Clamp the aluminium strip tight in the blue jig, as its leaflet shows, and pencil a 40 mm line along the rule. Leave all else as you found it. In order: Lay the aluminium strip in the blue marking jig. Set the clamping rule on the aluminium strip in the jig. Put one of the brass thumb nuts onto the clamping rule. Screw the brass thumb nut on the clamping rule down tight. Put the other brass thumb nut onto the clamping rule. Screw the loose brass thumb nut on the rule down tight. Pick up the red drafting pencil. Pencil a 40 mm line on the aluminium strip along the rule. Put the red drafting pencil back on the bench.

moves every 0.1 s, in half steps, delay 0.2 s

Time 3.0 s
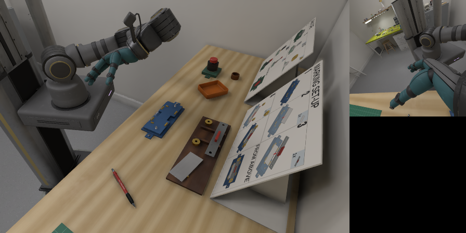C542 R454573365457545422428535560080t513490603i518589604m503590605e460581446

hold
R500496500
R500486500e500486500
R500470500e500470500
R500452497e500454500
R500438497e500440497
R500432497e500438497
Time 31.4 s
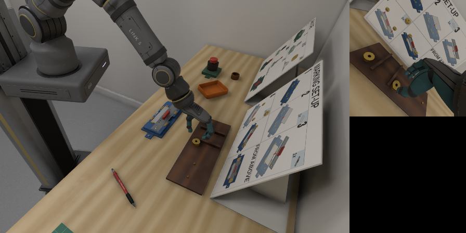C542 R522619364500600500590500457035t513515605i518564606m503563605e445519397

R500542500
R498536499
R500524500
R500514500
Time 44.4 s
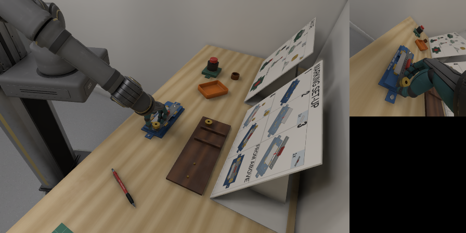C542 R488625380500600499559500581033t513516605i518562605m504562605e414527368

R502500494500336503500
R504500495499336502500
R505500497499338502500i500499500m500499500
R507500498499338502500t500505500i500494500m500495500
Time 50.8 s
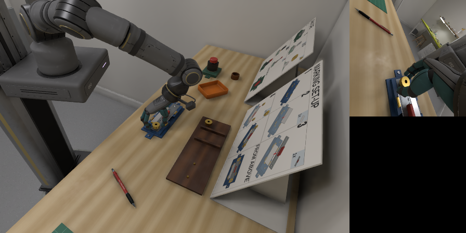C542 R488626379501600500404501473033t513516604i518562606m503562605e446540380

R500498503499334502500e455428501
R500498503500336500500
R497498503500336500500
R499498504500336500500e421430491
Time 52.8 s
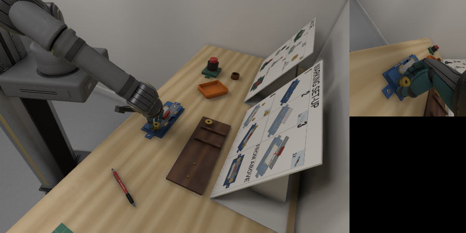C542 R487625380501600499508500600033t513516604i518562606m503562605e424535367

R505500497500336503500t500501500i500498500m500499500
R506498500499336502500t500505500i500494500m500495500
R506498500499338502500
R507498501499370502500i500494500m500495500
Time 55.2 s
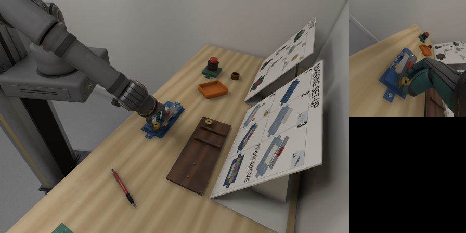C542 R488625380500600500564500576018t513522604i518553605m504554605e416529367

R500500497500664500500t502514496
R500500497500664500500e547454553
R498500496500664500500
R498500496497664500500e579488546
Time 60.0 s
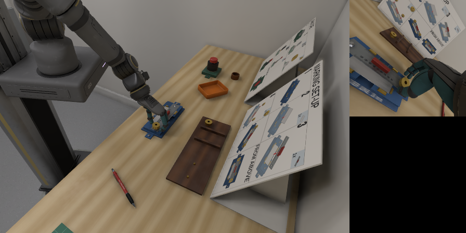C542 R489626380501600500588499452033t513516604i518563606m504563606e422516378

R492500494499334502500e473556451
R495500491500334500500
R498498490501334498500
R498500490502336501500
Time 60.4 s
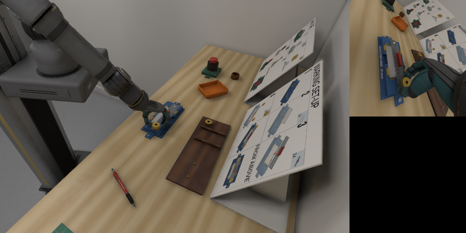C542 R488626381500600499594500534033t513516604i518563606m504563606e413520372

R498500490502336501500
R501500490500338503500
R502500491502336501500
R505500494500338500500
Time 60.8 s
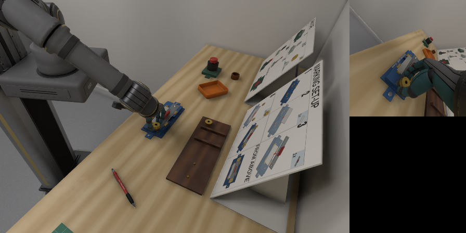C542 R488626380501600500536500593033t513516604i518563606m504563606e418530367

R505500497500336500500
R506500500499336502500t500501501i500497500m500498500
R506498500499336502500t500504501i500494500m500494500
R506498500499340502500t500505500i500494499
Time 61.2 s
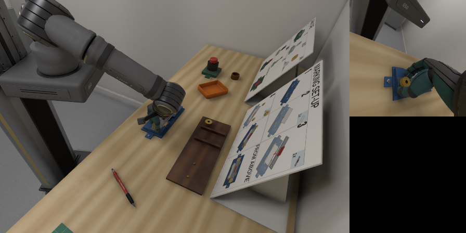C542 R487626379501600500455501589033t513516604i518563606m504563606e433540369

R507498501499374502500t500506500i500493500m500494500
R507498501499420502500t500506500i500494500m500494500
Rt499500500m500494500
Ri500494500m500496500
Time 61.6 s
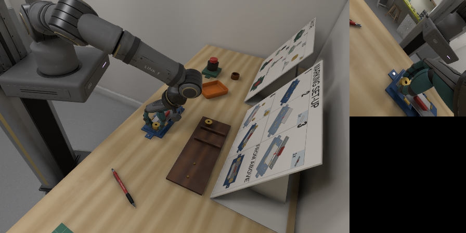C542 R488626379501600500404500528021t513521605i518555606m504556606e445542378

Rt500506498i500496498m500498498
R503500500t501512497i499493498m500497498
R503500500500504500500t502517495i499491496m500495497
R502500501500538500500t501515496
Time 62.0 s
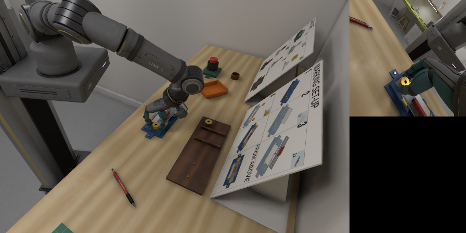C542 R488626379500600500402500522020t513521605i518553606m504554606e445542379

R500500500500584500500
R499500502500626500500
R499500502500650500500e434496448
R499500502500660500500
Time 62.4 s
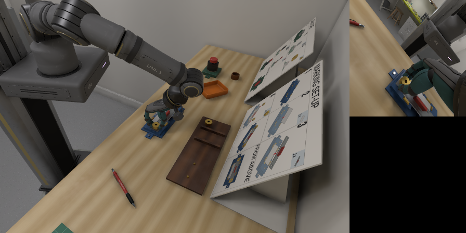C542 R488626379500600500409500542018t513523604i518553605m503554605e445543378

R500498500503664500500
R502498501503666500500
R502498501503666500500
R502498501503666500500
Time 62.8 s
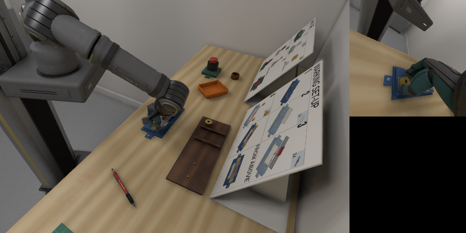C542 R488626379500600499477501597018t513523604i518553605m503554605e431539369

R502498501503666500500
R500500500501666498500
R500500500500666500500
R500500500500666500500
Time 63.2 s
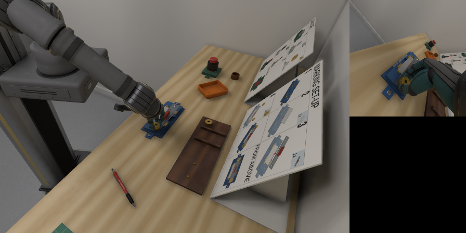C542 R488626380500600500557500582018t513522604i518553605m503554605e416529367

R500500500500666500500
R501500498500666500500
R501500498500664500500e548456551
R500500497500664500500
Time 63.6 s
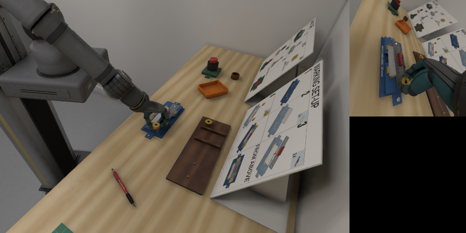C542 R488626380500600500598500521018t512522604i518553605m503554605e412521371

R500500497497664500500t503514496e580492541
R500500497497664500500
R498500499497664503500e592532525
R498500499497664503500
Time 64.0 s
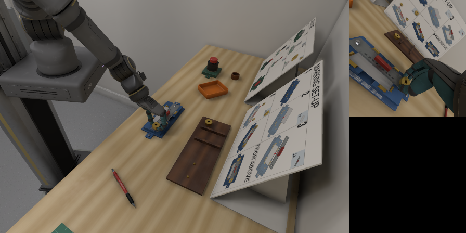C542 R489626380501600501574500433018t513522604i518553605m503554605e424516379

R497500500499664504500
R499500502500664503500e580570507
R499500502500664503500
R499500502500664503500
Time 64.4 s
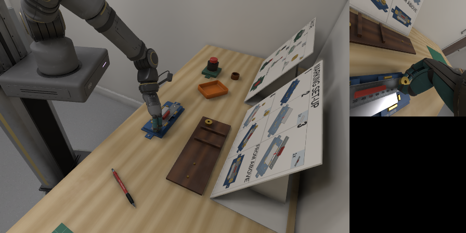C542 R489626379501600500510500400018t514521604i518552605m503553605e433520381

R499500502500664503500
R499500502500664503500
R499500502502664501500
R499500502502664501500
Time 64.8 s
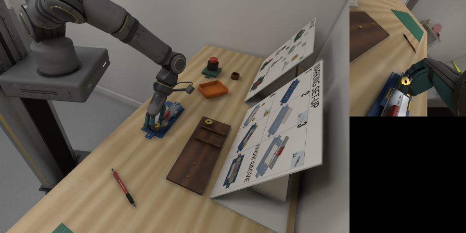C542 R489626379501600500432500427018t513522604i518553605m503553605e443531382

R499500502500662500500e498558472
R499500502502662501500
R499500502502660501500t501512497i499492498m500496499
R500498500502630501500t500505499i500497499m500499499
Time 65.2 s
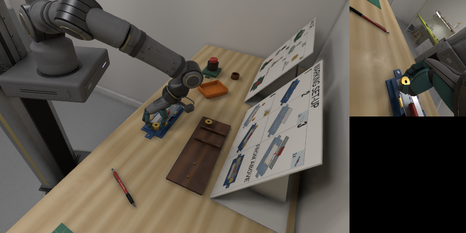C542 R488626379501600500400501502018t513522604i518553605m503554605e446540380

R500498500502588501500t500499500i500501500m500501500
Rm500501500
R500500500500520500500t500498500i500501500m500501500
Rt500498500i500502500m500502500
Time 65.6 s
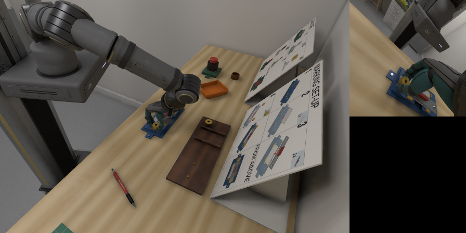C542 R488626379500600500421500562021t513521604i518555605m503555605e442544375

Rt500495500i500505500m500505500
Rt500495500i500508500m500506500
Rt500497500i500506500
R501498498500496500500
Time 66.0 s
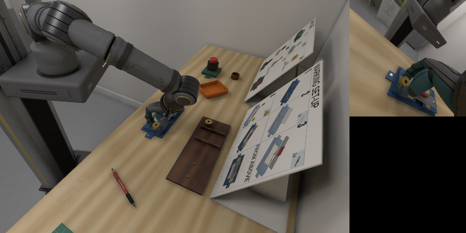C542 R488626379500600500425500566027t513518604i518558605m503558605e441544374

R501498498500460500500
R503500500500414500500
R502500501500372500500
R503500503499348502500
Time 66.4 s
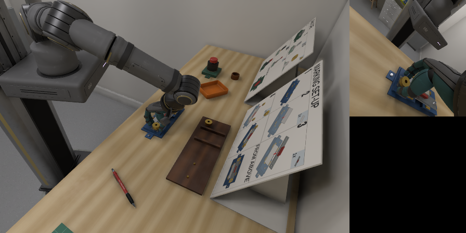C542 R488626379501600500420500560033t513516604i518563605m503562605e441544374

R503498500499336502500
R504498501499332502500
R503496500499330502500
R503498503499332502500
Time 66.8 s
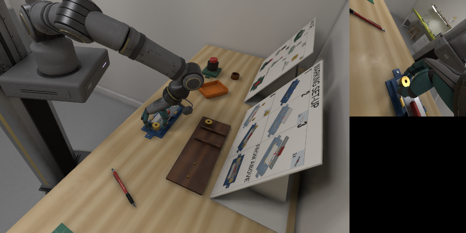C542 R488626379501600500402501479033t513516604i518563605m503562605e446540381

R500498503499332502500e462428505
R500498503500332500500
R499498504500332500500
R499498504500332500500e428426492
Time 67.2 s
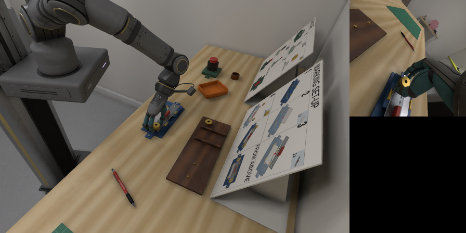C542 R489626379500600500443500418033t513516604i518563605m503562605e444532382

R498498506500332500500
R498500506500332500500e412440486
R495500506500332500500i500499500
R493500505500332500500e405470473
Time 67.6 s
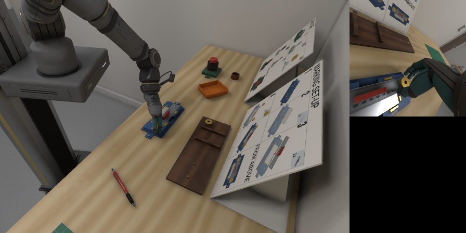C542 R489626379500600500525500403033t513516604i518563605m503562605e435521382

R492500504500332500500e406490463
R493500502502332501500t500502500i500498500m500498500e411512451
R493500499500332500500t500505500i500495500m500495500
R494500495500334500500i500495500
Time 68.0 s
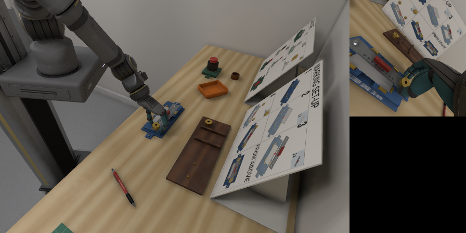C542 R489626381500600500594500466032t513516604i518562605m503562605e418516377

R492500491500370500500t500504500i500495500m500495500
R493500489500418500500t500504500i500494500m500495500
Rt500499500i500495500m500495500
Ri500494500m500499500
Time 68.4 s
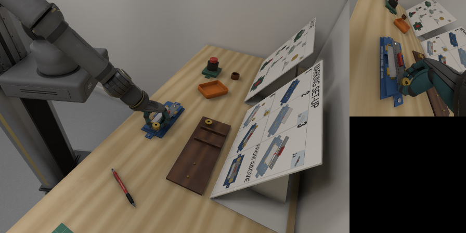C542 R488626381500600500594500534023t513520604i518556605m503557605e412520371

Rt500503499i499497499m500498499
Rt501510498i499493497m501496498
Rt501514496i499490496m501494497
R500500497500504500500t501513497
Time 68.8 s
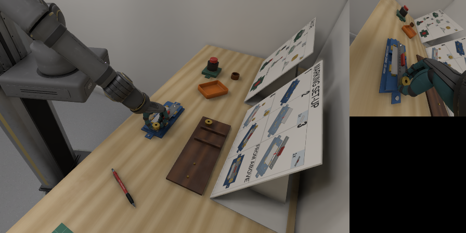C542 R488626380500600500590500544021t513521604i518555606m503557606e412523370

R501500498500540500500t501515495i499487496m500492497
R504500498500588500500
R506500500500632500500
R504500498500656500500t502516495e552454554
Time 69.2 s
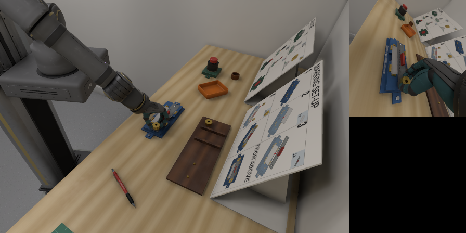C542 R488626380500600500595500532018t513524604i518554605m503556605e412521371

R503498497500666500500
R500500494498670499500i499491496m501495498e581488547
R500500494497670500500
R497500495497670503500e592528527
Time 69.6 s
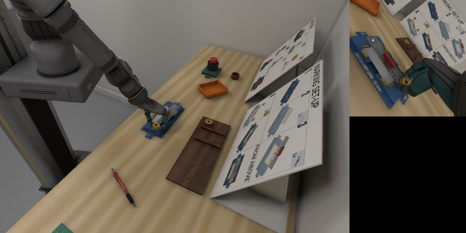C542 R489626380500600501589500454018t512523604i518552605m503555605e420515378

R497500495497670503500
R495500496499670504500e586560512
R496500499500672503500
R494500500500672503500
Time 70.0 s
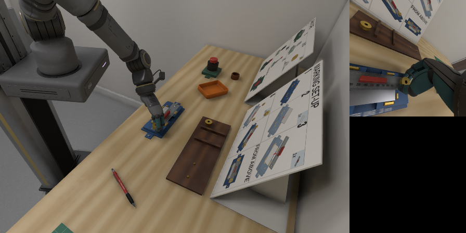C542 R489626379501600501524500403018t513522604i517552604m504554605e433520382

R494500500500672503500
R493500502500668503500t503519494i500491497e552578497
R493500505500632503500
R492500506500584503500
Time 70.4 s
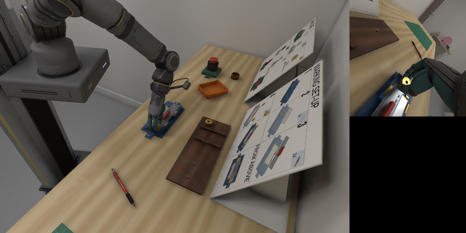C542 R489626379501600500450501413017t512523604i518551604m504555605e441528383

R494500508500542503500t504518494i499493498m500493498
hold
Rt506517494
hold
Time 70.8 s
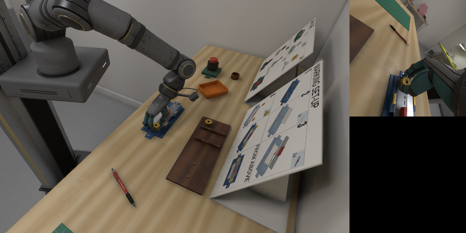C542 R489626379500600500417500444017t511524604i519551604m504556605e446535382

R497500503
R499500502500516500500
R499500502500532500500
R499500502500534500500
hold
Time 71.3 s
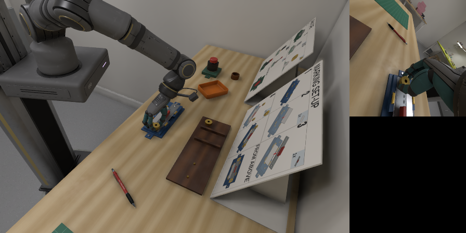C542 R489626379500600500415500447018t513523604i519553605m504555605e446536382

hold
R497500503503508500500
hold
hold
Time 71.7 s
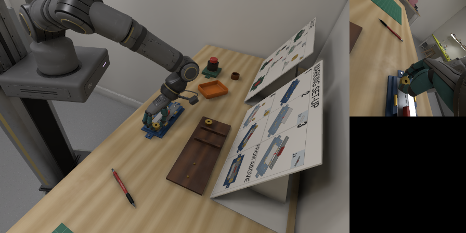C542 R489626379500600499409499458017t515524603i519552605m504555605e447537382

hold
R499500504500516500500
R499500504500530500500t501513496i498493498m500496498
R499500504500530500500t500504499i499498499m500498499
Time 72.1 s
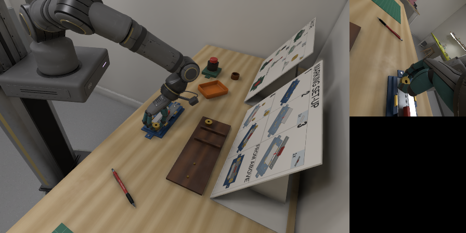C542 R489626379500600500409500459017t515524603i519552605m504555605e446537382

Rt500499500i500501500m500501500
Rt501499500i500502500m500501500
Rt501498500i500502500m500502500
R500500503t500498500i500501500m500502500
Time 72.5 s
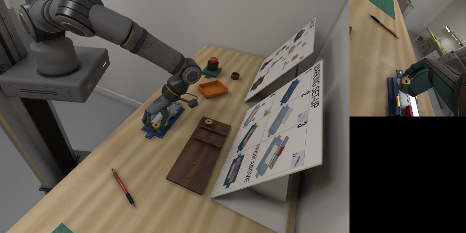C542 R489626379500600500404500470019t514523604i519553605m504556605e447539382

Rt499495500i500506500m500506500
R500500500500502500500t498493500i499509500m500506500
Rt498495501
Ri499504500
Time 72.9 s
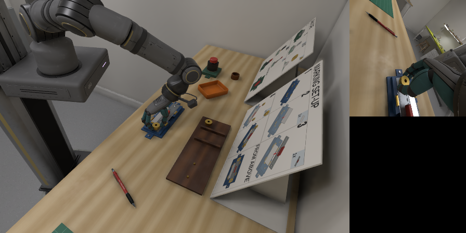C542 R488626379500600500404500472025t515520604i519557605m504559605e447539382

hold
Rt499500500
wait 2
R500472500500498500500
R504448501500494500500
